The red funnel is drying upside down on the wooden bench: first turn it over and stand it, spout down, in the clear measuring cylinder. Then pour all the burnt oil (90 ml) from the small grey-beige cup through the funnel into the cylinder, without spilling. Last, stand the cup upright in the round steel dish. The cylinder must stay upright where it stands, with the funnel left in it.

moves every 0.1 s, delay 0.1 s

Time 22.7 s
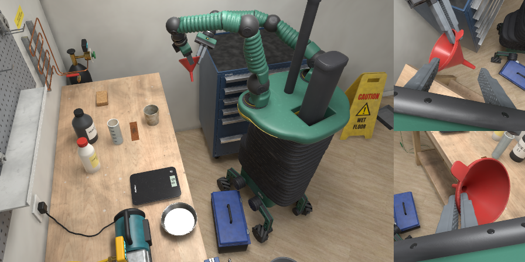C547 R497744606464567436410458507007e599701638 L487723588517590540542530415070e554656547

R492504496518495504500 L497500499489510513500
R493502497517496504500 L497501499490509512500
R496502498513497503500 L499501499492506509500
R498501499509498502500 L500500499495504506500
hold
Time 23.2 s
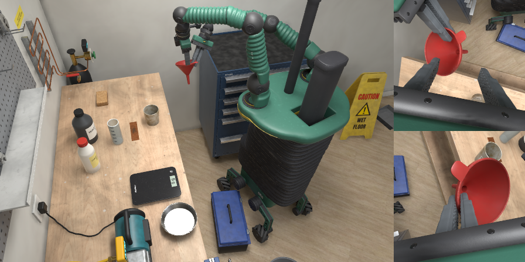C547 R493746604463580453412453488007e596698630 L485724588504597523524522405070e558655550

hold
hold
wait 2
R503498499
L503499498
hold
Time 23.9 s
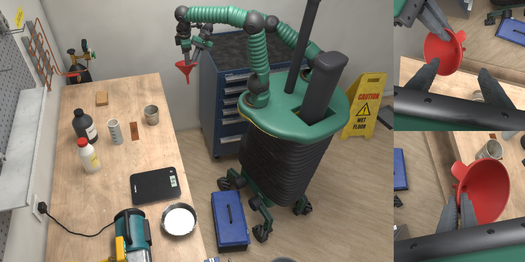C547 R493747604463582456413453486007e596697629 L485724588502598521522520405070e559655550

L502498499
R502499499
R502499499
L502502501500500500462
L503510502
L503519504
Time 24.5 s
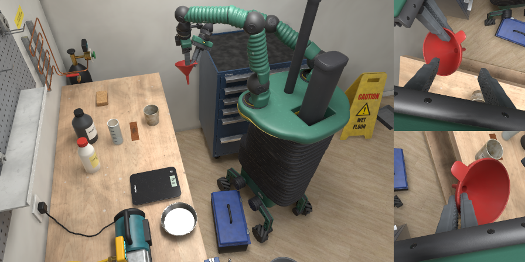C547 R493747604463582456413453486007e596697629 L485725588502598521522520405062e559655550

L503527506
L503529506
L503527506
L503521504
L502514503
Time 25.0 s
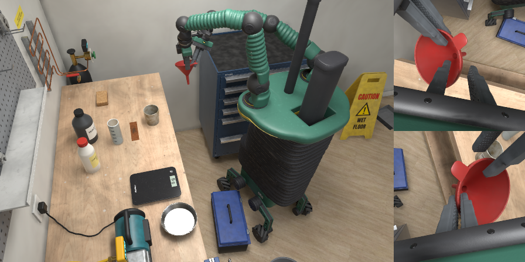C547 R493747604463582456413453486007e596697629 L485738591503598521522520405032e557655550

L502507501
L502502500
hold
hold
L501498500500500500468
hold
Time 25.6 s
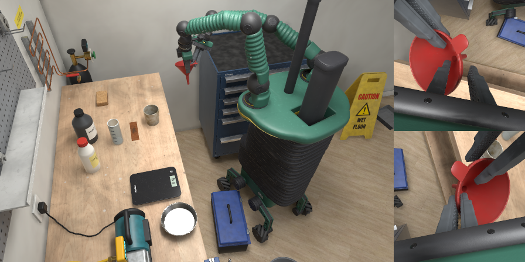C547 R493747604463582456413453486007e596697629 L486743592502598521522520405032e556656550

hold
hold
hold
hold
hold
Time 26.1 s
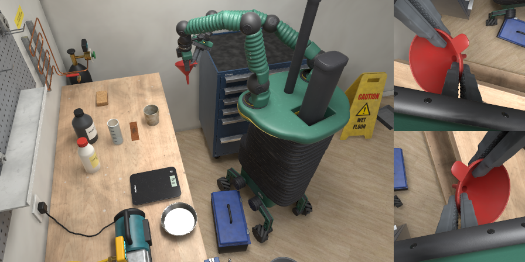C547 R493747604463582456413453487007e596697629 L485743592503598521523520405006e555656550

hold
R503498499500500500533
R503496500
R505493502 L502498499
R507489504
R511480509e504497505 L500497498500498501500
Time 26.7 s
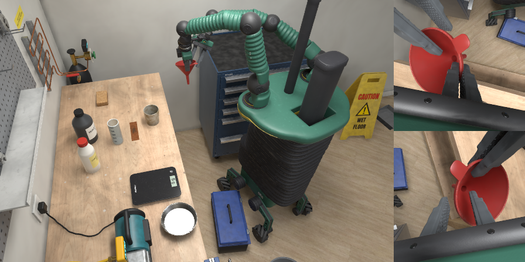C547 R493745605463582456413453487040e597696630 L486743592503598521522520405006e555656550

R514474513 L497497496500496501500
R513476512 L490495491501490502500
R510481508 L482493485502485504500
R508485505 L473492477503482505500
R507486504 L467491472503481505500
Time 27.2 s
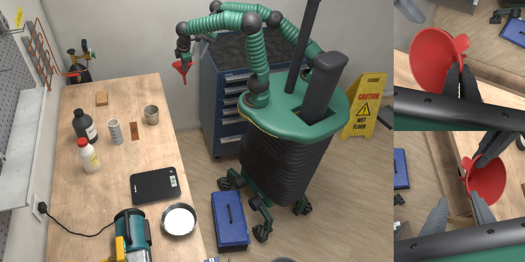C547 R498735610463582456413453487040e601693632 L481742588497597522534522409006e556656550

R506488504 L462490468503481505500
R506490504 L459490465502482505500
R506491503 L459491463502483505500e481506490
R505492502 L459491462502484505500e480507488
R505494500 L459490461502484505500
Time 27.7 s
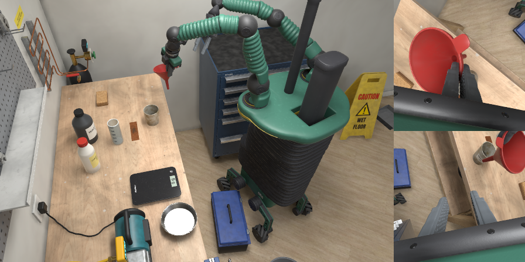C547 R500729613463582456413453487040e602691632 L458737569480595523562531428006e548658545

R504494500 L459491461501485505500
R504495501 L459492460501485504500
R503496500 L460492460502485504500
R503496500 L460493460502485505500
R503496499 L461494459502485505500
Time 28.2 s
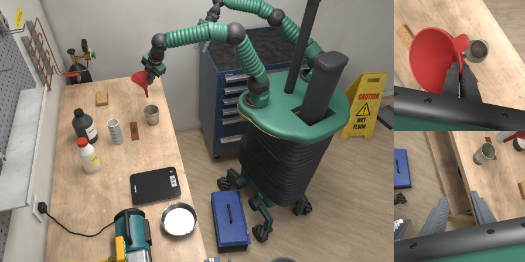C547 R501728613463582456413453486040e602690632 L436734547468593519577537449006e535665540

R503496499 L462496459502484505500
R503497499 L462497459502483505500
R503497499 L463499460502482506500
L466501462502481506500
R503498499 L472504468502481506500
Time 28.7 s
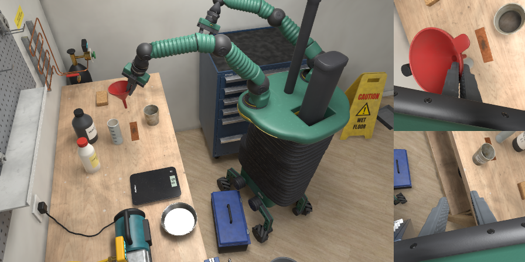C547 R501727613463582456413453486040e603690632 L417733527457590512585544473006e524673535

L479506475502482505500
R503499499 L488507484501486504500
L495507492500491503500
R503498499 L500504497500496502500
hold
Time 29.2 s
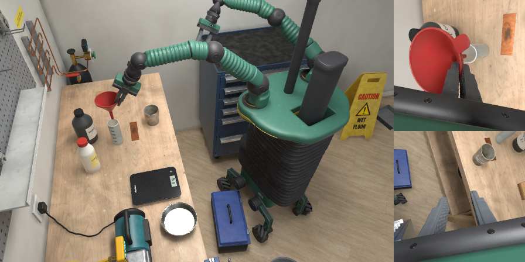C547 R501727613463582456413453486040e603689632 L407738515449586501586551498006e518679534

L502498500
hold
R502499499 L501500500
L500508500
L499518500
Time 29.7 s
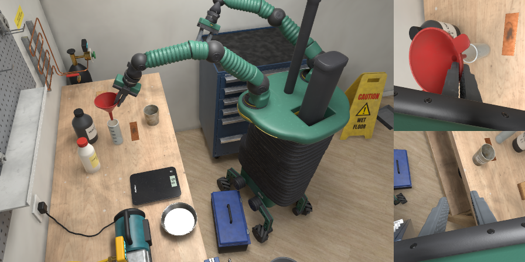C547 R502726613463582456413453486040e603689632 L406739515449586501586551499006e518679534

L499528500500500501500
L500534499e495506496
L501532499e495507495
L502527500e494508497
L502521499e495507498
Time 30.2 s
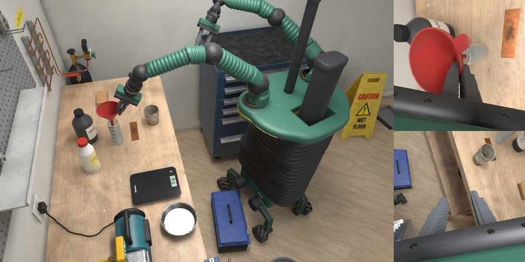C547 R501726613463582456413453486040e603689632 L405755515448586501586552499006e516682533

L502516500e495507498
L502511500e496506499
L502507500e496505499
Le497504499
hold
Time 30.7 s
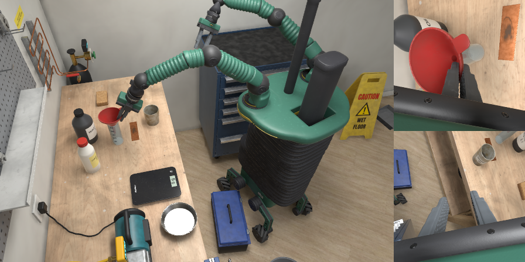C547 R501726613463582456413453486040e603689632 L405763515448585501585552499006e515683532

hold
hold
hold
hold
L503498499499500500540
L503496499499500500540
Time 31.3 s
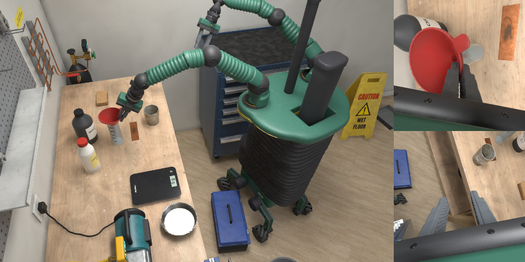C547 R502726613463582456413453486040e603689632 L405763515448585500585552499007e515683532

L504493500500500500540
L508489501500500500540
L516482503500500500540
L524475506501499500540
L531477510505498498539
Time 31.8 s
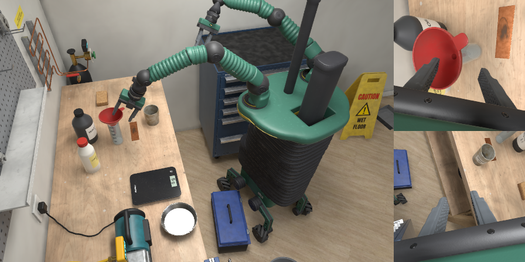C547 R501727613463582456413453486040e603689632 L411756516448585500585552499086e521676534

L534484514509497496500
L532494517512495495500
L530501518514494494500
L529507519515493493500
L529511520516494493500
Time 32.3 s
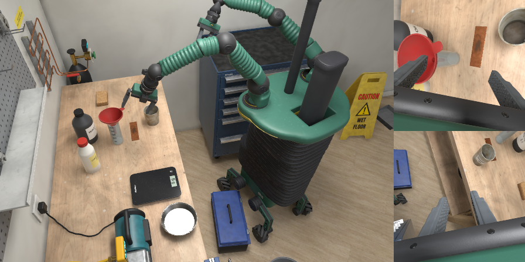C547 R502726613463582456413453486040e603689632 L425753524454588512588545515110e529669534

L528515519516494493500
L526517518516494494500
L524519518515493494500
L522521517515493494500
L518522516515494494500e494508483
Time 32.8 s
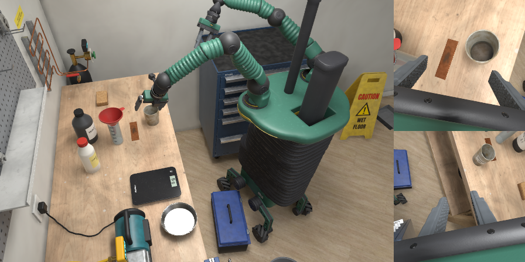C547 R502726613463582456413453486040e603690632 L439764536461586533589525539110e533667531

L515523515516494494500e491512481
L511521512516494494500e489514482
L508520511515494494500
L505515509512495495500
L503510506509496497500
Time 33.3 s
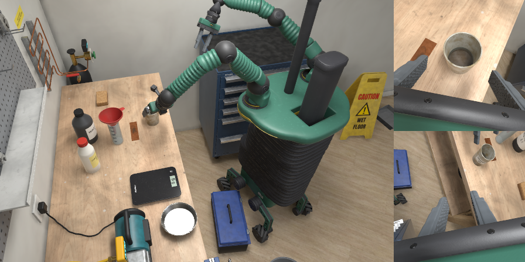C547 R501726613463582456413453486040e603689632 L444776543465578552585503552110e528674522

L501504502
hold
L502498500500500500500
hold
L501499501
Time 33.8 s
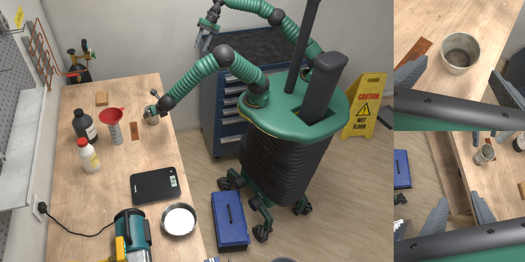C547 R502726613463582456413453486040e603689632 L444778543465576554584500554110e527675520

L497507506
L493516512
L489525519
L487530523
L488529521500500500500
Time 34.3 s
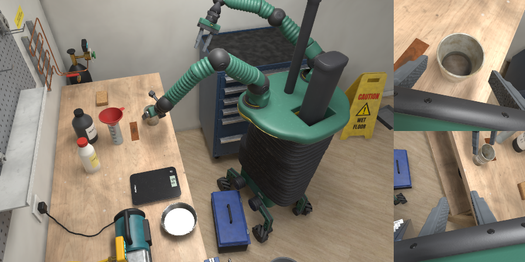C547 R502726613463582456413453486040e603689632 L439788551465577554584500554110e520682521

L491523517
L494515512
L497509508
L499503504
hold
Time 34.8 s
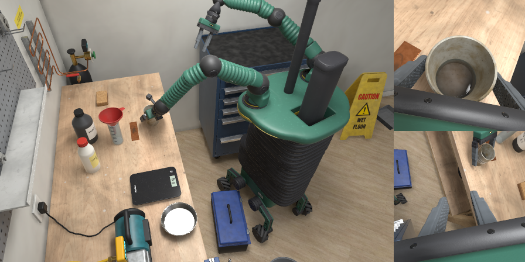C547 R501726613463582456413453486040e603689632 L435797557465577554584500554110e515688521

hold
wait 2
L502498499500500500463
hold
hold
L501498500
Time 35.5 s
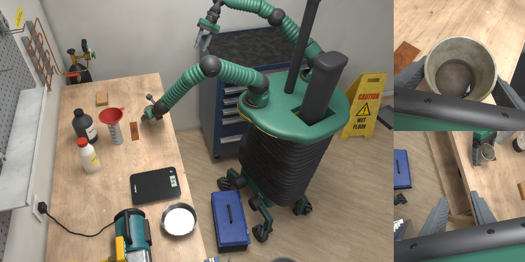C547 R502726613463582456413453486040e603689632 L435797557465577554584500554094e515688521

hold
hold
hold
L501498500500500500490
hold
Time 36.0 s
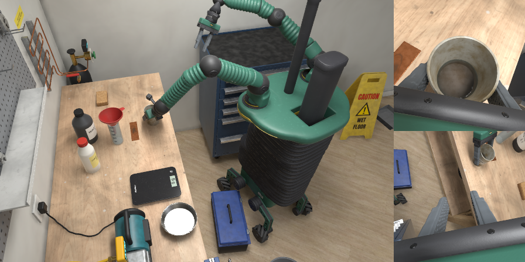C547 R502726613463582456413453486040e603689632 L435797557465577554584500554080e515688522

hold
hold
hold
hold
L502493499
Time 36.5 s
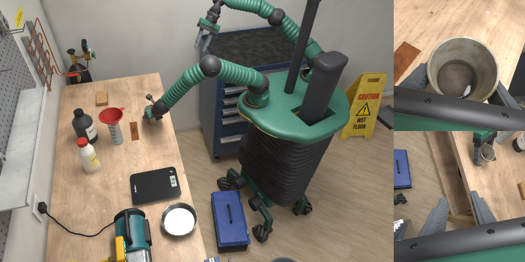C547 R502726613463582456413453486040e603689632 L435797557465577554584500554079e515688522

L502485499
L501473498
L499463496
L498454491
L495450487499500501500
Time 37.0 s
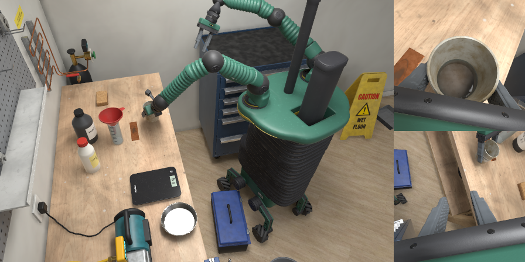C547 R501726613463582456413453486040e603689632 L435785556465577554584500554079e520680525

L492451480495497501500
L489454475492494501500
L487457471489492502500
L485460467488492502500
L482463463488491502500
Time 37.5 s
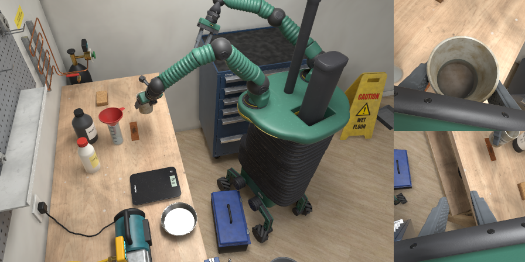C547 R502726613463582456413453486040e603689632 L429761543460582540579509561079e527671533

L481466460488491502500
L479470458487491502500
L477474456487491503500
L475478455487490503500
L475481455486490503500
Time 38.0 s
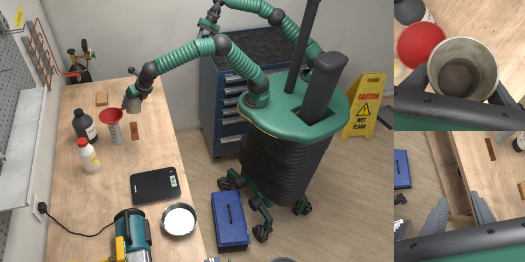C547 R502726613463582456413453486040e603689632 L417746521453587514568526569079e523674536

L474486456485490503500
L473490458485489503500
L474495463485489503500
L475499469485490503500
L479502479486491503500
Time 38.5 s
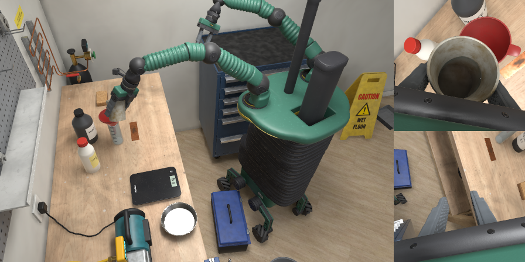C547 R501726613463582456413453486040e603689632 L405741501450585485554545571079e513684537

L484504487488492502500
L490503494491494502500
L495502498494496501500
L500500499
hold
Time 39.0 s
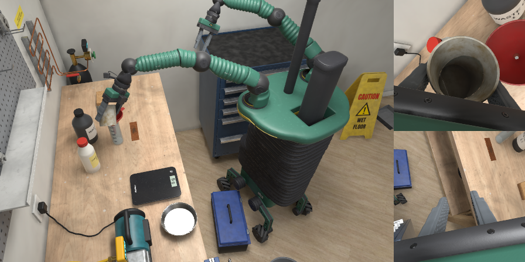C547 R501726613463582456413453486040e603689632 L396743494452579462544559567079e505696541

L503498500
hold
hold
hold
hold
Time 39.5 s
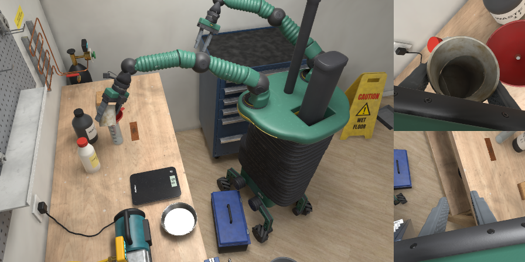C547 R501726613463582456413453486040e603689632 L396743494452579462544559567079e505697541

L504498499
hold
L504498500
hold
hold
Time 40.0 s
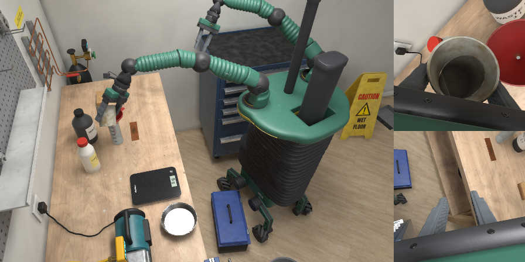C547 R501726613463582456413453486040e603689632 L396743494452579462544559567079e505696541

hold
hold
L503497499496500500500
L503497498492500499500
L503496499488500499500
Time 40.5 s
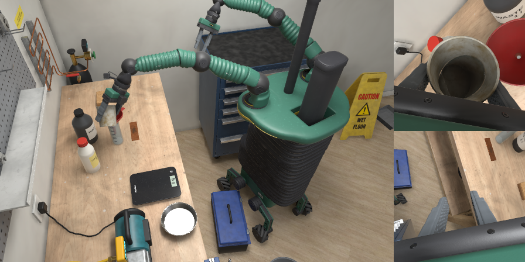C547 R501726613463582456413453486040e603689632 L396743494452578459544562565079e505696543

L503495499485500498500
L503494499484500498500
L503495499486500498500
L503495499488500498500
L503495499490500499500
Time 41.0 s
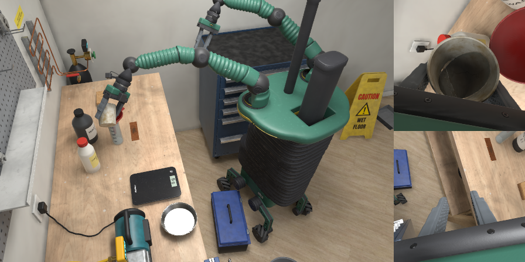C547 R501726613463582456413453486040e603689632 L396742493455567441547574548079e504698552

L502496500491500499500
L503495500492500499500
L503496500492500499500
L503497500492499499500
L502497501492499499500
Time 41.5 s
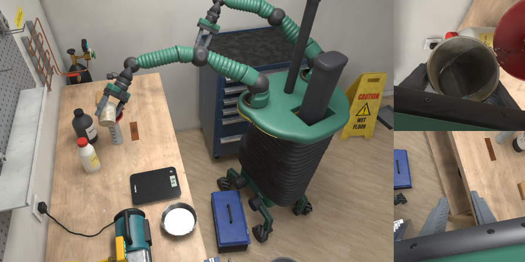C547 R501726613463582456413453486040e603689632 L396741493456559432549579536079e504699557

L502496501492500499500e497509504
L503497501492500499500e498507504
L503496501492500499500
L503496501492500499500
L502497501492500499500
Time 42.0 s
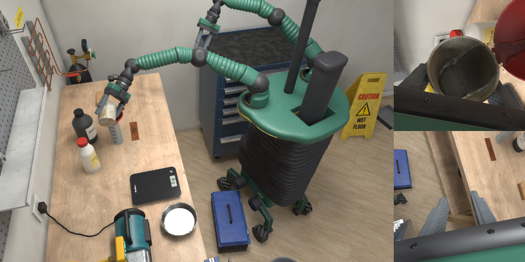C547 R501726613463582456413453486040e603689632 L396740494458548423551583523079e503704561

L502498502492500499500
L502497501492500499500
L502497501492500499500
L502497502492500499500
L503497502492500499500
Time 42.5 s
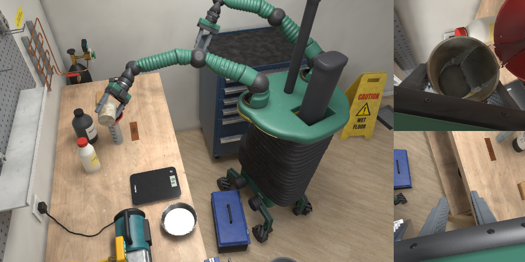C547 R501726613463582456413453486040e603689632 L396739495459537417553584511079e502709565

L502497503492500499500
L502497503491500499500
L502497504491500499500
L502495505489500499500
L501493506488500498500
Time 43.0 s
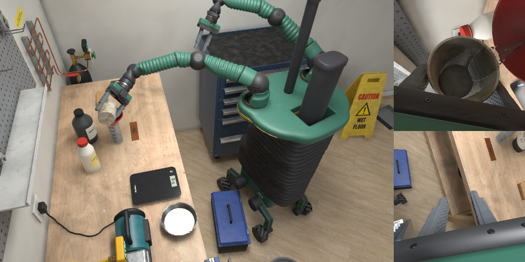C547 R501726613463582456413453486040e603689632 L396739496460526412555583499079e501713568

L502492506487500498500
L502492506488500499500
L502494505490500499500
L502494504492500499500
L502495502494500499500
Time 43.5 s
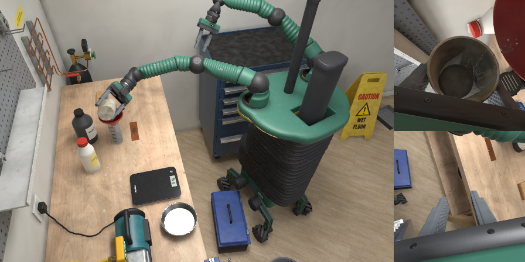C547 R501726613463582456413453486040e603689632 L395736500460507409558579481079e500722571

L502496502495500499500
L503497501496500500500
L503497500
L503497500499500500500
hold
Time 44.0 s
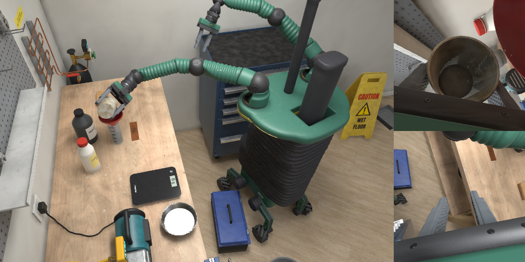C547 R501726613463582456413453486040e603689632 L395735501460501408559577475079e500724572

hold
hold
hold
hold
hold
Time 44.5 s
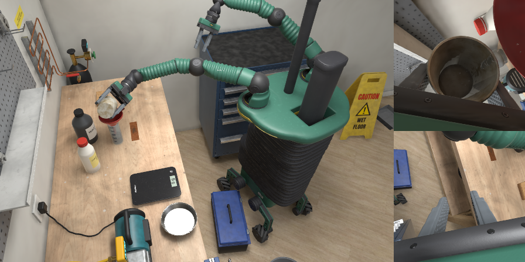C547 R501726613463582456413453486040e603689632 L395735501460501408559577475079e500724572

hold
hold
hold
hold
hold
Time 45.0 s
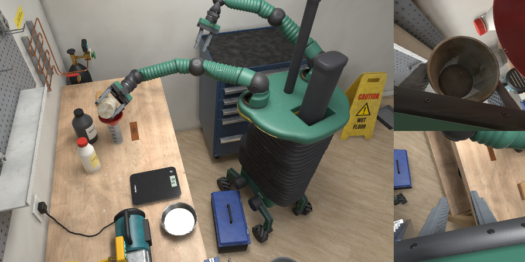C547 R501726613463582456413453486040e603689632 L395735501460501408559577475079e500724572

hold
hold
hold
hold
hold
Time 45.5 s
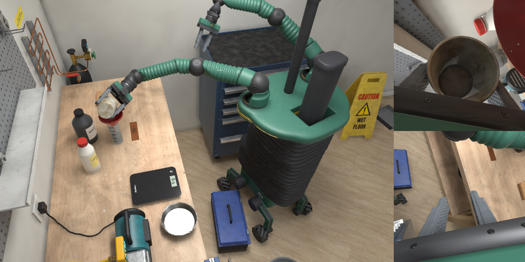C547 R501726613463582456413453486040e603689632 L395735501460501408559577475079e500724572

hold
hold
hold
hold
hold
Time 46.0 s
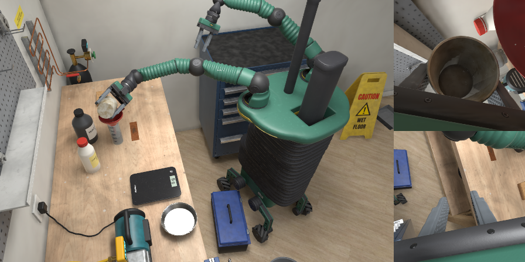C547 R501726613463582456413453486040e603689632 L395735501460501408559577475079e500724572

hold
hold
hold
hold
hold
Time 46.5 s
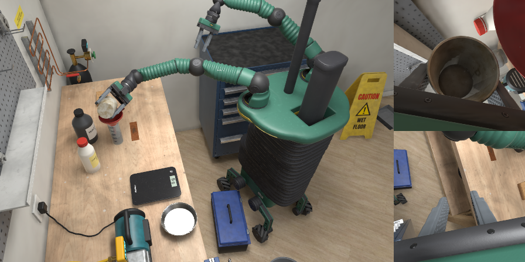C547 R501726613463582456413453486040e603689632 L395735501460501408559577475079e500724572

hold
hold
hold
hold
hold
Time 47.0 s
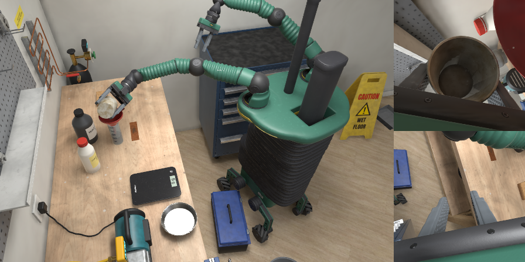C547 R501726613463582456413453486040e603689632 L395735501460501408559577475079e500724572

hold
hold
hold
hold
hold
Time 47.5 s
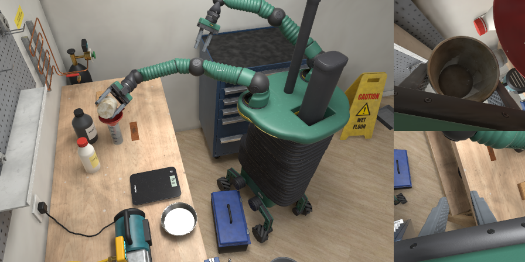C547 R501726613463582456413453486040e603689632 L395735501460501408559577475079e500724572

hold
hold
hold
hold
hold
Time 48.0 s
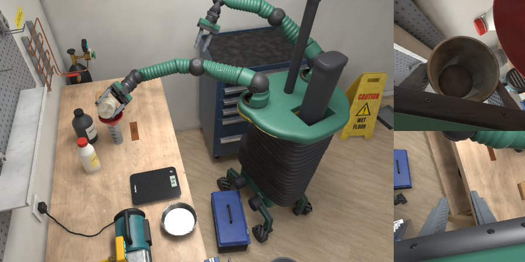C547 R501726613463582456413453486040e603689632 L395735501460501408559577475079e500724572

hold
hold
hold
hold
hold
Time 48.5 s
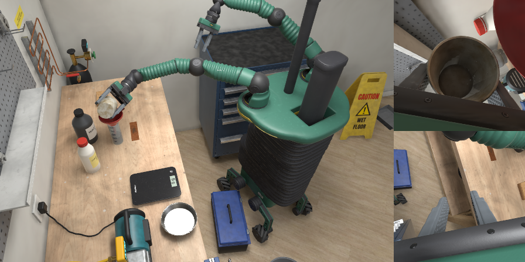C547 R501726613463582456413453486040e603689632 L395735501460501408559577475079e500724572

hold
hold
hold
hold
hold
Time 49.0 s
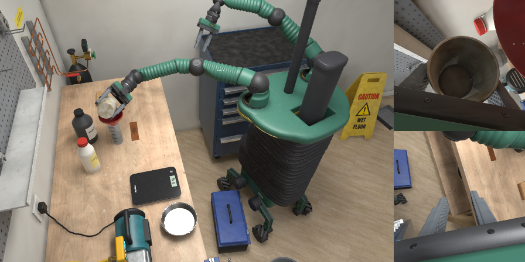C547 R501726613463582456413453486040e603689632 L395735501460501408559577475079e500724572

hold
hold
hold
hold
hold
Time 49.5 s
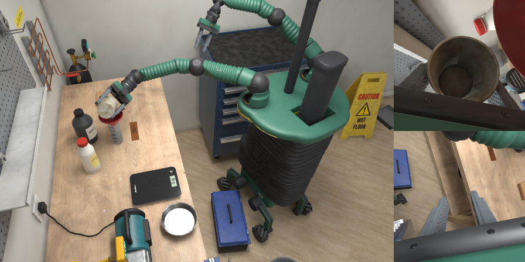C547 R501726613463582456413453486040e603689632 L395735501460501408559577475079e500724572

hold
hold
hold
hold
L503499497504500501500
